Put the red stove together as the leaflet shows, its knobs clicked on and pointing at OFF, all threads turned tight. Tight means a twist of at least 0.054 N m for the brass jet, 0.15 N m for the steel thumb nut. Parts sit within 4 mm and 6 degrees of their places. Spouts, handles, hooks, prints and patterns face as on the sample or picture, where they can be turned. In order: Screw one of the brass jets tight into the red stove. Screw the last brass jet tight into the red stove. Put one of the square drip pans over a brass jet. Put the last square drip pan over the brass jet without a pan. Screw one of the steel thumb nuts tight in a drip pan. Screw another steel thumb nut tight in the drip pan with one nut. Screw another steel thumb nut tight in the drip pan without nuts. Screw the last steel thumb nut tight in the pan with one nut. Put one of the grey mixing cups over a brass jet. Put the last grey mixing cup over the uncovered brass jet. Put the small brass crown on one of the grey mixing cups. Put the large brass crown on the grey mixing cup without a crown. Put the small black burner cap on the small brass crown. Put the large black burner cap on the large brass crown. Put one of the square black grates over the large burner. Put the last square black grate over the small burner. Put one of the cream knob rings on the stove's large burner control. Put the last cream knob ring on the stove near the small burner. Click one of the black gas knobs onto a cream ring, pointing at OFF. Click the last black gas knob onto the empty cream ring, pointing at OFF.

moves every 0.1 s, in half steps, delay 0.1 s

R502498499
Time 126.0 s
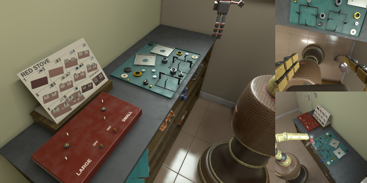C543 R608618500499600500530500595132e677509431

B502501500
B506502500
B511505500
R499498498 B517508500
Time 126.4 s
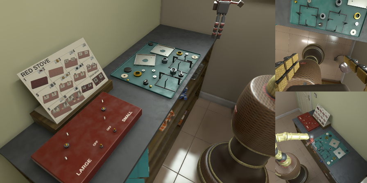C543 R607618500499600500530500595132e676509432

B523510500
B529512500
B533514500
B537516500
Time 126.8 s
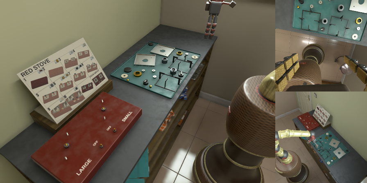C543 R595618499499600500530500595132e666509431

B540518500
B543519500
B545519500
B546520500
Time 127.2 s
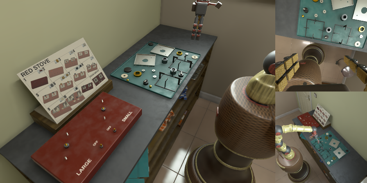C543 R576618497499600500530500595132e648509429

B546520500
B545520500
B544519500
B541518500
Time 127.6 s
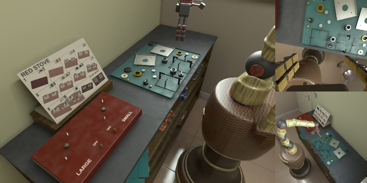C543 R555618495499600500530500595132e627509426

B538517500
B535515500
B531513500
B526511500
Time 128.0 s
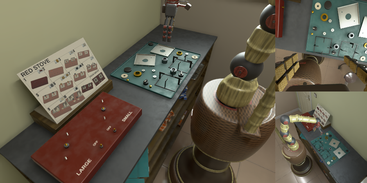C543 R538618493499600500531500595132e610509424

B520509500
B515506500
B509504500
hold
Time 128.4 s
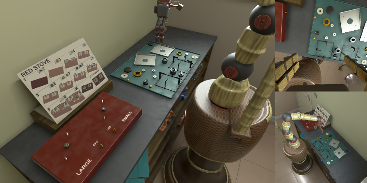C543 R530618492499600500531500595132e600509423

hold
hold
hold
hold
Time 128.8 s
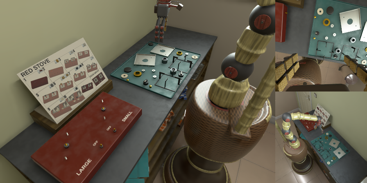C543 R530618492499600500531500595132e599509423

hold
hold
hold
R493492500500500500460
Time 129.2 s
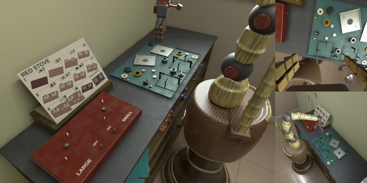C543 R529618492499600500530500595132e598509424

R480494502500500500460
R463516504500502500460
R447544505
R431570508500502500500
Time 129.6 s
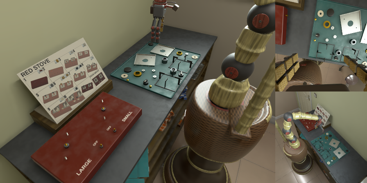C543 R524620493500600500531500595130e595510426

R420588510501504502460
R418598511501504502460
R422600509502504503460
R423600508500502504460
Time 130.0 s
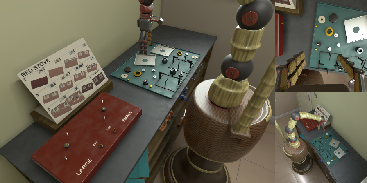C543 R507639496501600500534500594097e579515438

R423600508500502504460
R423600511501504502460
R426602509501504502460
R432598507502504503460
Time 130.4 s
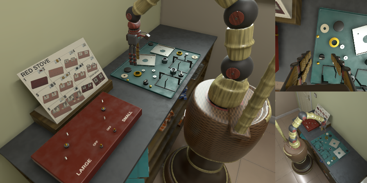C543 R490661498501600500537500593060e560526449

R443590506502504503468
R459574506
R474558504
R487536501
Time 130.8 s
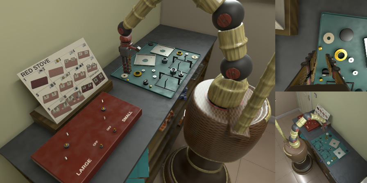C543 R479680499501600500538500592024e546539456

R496518500
R500506500
hold
hold
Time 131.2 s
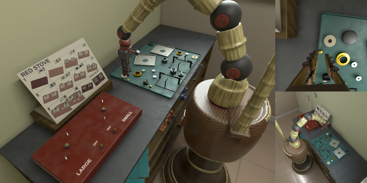C543 R477684499500600500538500592023e543543457

hold
hold
hold
R503494498
R503492498
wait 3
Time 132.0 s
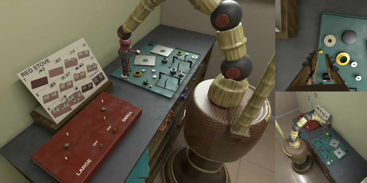C543 R478684499500600500538500592023e543542457

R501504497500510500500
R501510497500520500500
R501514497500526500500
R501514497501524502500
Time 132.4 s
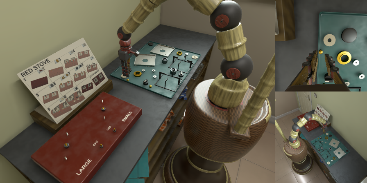C543 R477685499500600500547500588023e542543457

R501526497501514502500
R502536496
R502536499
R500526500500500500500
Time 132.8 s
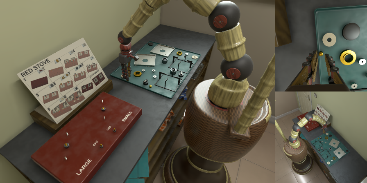C543 R477692499499600500554500584023e540546459

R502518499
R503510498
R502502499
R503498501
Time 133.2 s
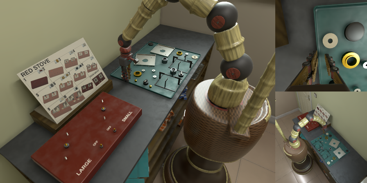C543 R477696499500600500554500584023e538549460

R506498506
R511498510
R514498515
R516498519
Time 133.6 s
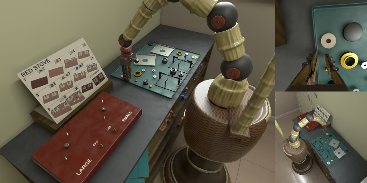C543 R478696500499600500554500584023e539549461

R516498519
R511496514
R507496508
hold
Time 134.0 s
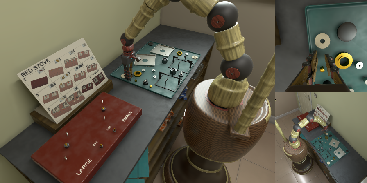C543 R481696504499600500554500584023e540550463

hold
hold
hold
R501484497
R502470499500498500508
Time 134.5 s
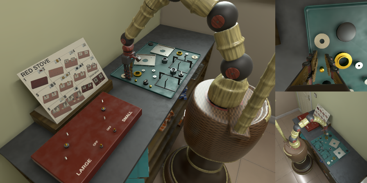C543 R481696504500600500554500584023e540550463

R503464498500484500500
R505468497500466500500
R508472493500446500500
R511474491500432500500
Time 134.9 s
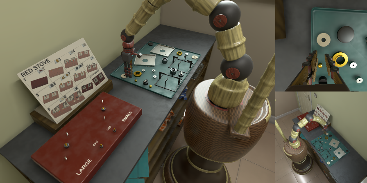C543 R481690504499600500540500592023e542546461

R516478488500426500500
R521480488500424500500
R521480488500424500500
R521484485500424500500
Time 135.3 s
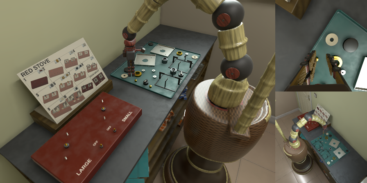C543 R485686502499600501486499599031e546542459

R520484486500424500500
R521486485499426498500
R522488487499430498500
R521494488500436500500
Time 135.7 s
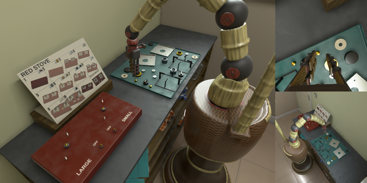C543 R489683499499600500437499578031e549539457

R515500491500448500500
R509502492500460500500
R504504495500474500500
R502502499500486500500
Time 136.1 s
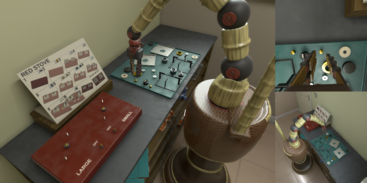C543 R491684498499600500414499551031e550537456

R502500499500494500500
hold
hold
hold
R502510499
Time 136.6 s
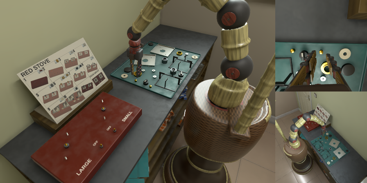C543 R491685498499600500412499547031e550538456

R502526499
R502538499
R500542500
R502538499
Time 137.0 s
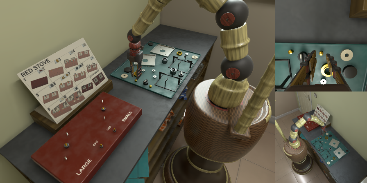C543 R491690498500600500412500547031e548541458

R502530496
R501518497
R503512498
hold
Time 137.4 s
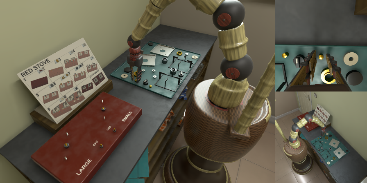C543 R491697498500600500412500547031e545545460

hold
hold
R501496497500500500469
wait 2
R502498499
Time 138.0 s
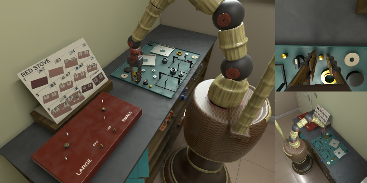C543 R491698498499600500412499547031e545545460

hold
hold
hold
hold
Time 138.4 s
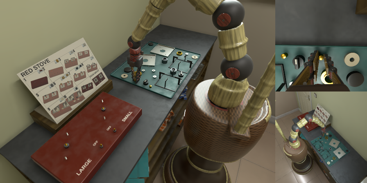C543 R491698498500600500412500547014e545545460

hold
hold
hold
hold
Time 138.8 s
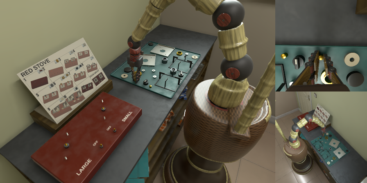C543 R491698498500600500412500547013e545545460

hold
hold
R502482499
R502464499500498500500
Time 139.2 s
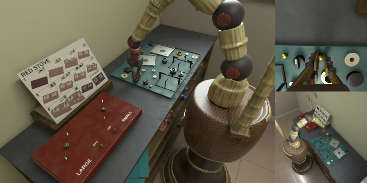C543 R491698498500600500412500547013e545545460

R500440496500494500500
R498426485500486500500
R487420450500464500500
R473428411500442500500
